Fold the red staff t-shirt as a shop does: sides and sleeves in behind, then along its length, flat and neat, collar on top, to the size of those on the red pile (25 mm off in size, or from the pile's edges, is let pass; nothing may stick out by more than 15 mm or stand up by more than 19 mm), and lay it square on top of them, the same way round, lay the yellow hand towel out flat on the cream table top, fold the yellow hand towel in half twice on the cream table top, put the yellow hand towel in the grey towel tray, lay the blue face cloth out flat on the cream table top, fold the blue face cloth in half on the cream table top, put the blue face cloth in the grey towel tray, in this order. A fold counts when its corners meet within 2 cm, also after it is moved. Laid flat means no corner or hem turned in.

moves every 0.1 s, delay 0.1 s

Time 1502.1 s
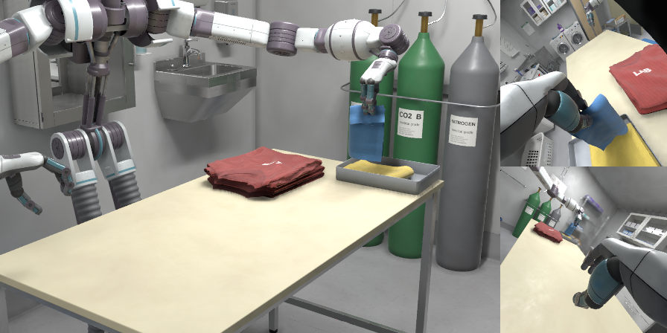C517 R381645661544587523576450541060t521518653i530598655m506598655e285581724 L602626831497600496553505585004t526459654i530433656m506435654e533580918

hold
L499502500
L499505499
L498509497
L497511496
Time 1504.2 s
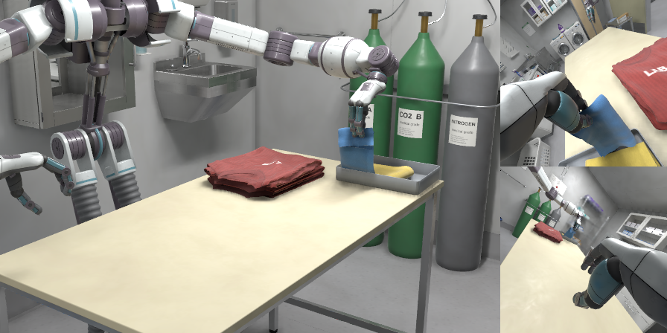C517 R381645661544587523576450541060t521518653i530598655m506598655e285581724 L591642816496600493552508585004t526459654i530433656m506435654e531589915

L494511491
L494512491498500501500
L494512491498500501500
L494512492498501501500
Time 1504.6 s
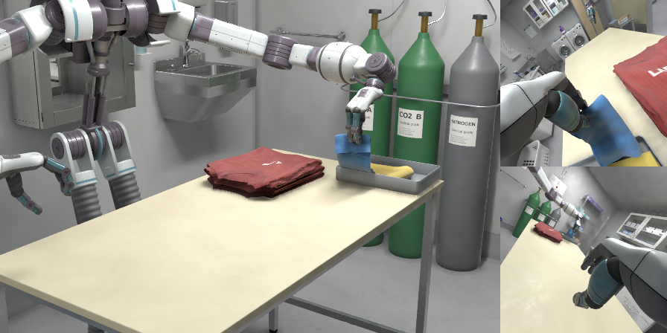C517 R381645661544587523576450541060t521518653i530598655m506598655e285581724 L589647811495599491552510585004t526459654i530433656m506435654e530592914

L493512492498501501500
L493513492e499505497
L494514492499500501500e499504497
L495513492498500501500
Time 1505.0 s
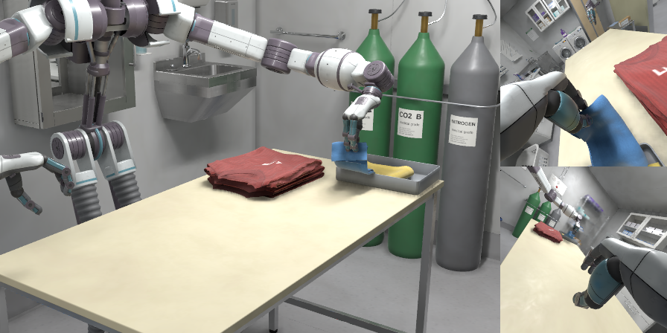C517 R381645661544587523576450541060t521518653i530598655m506598655e285581724 L586652808493599489552513584004t526459654i530433656m506435654e529595912

L494514492498500501500
L494514492498500501500
L494514492
L494514493498500501500
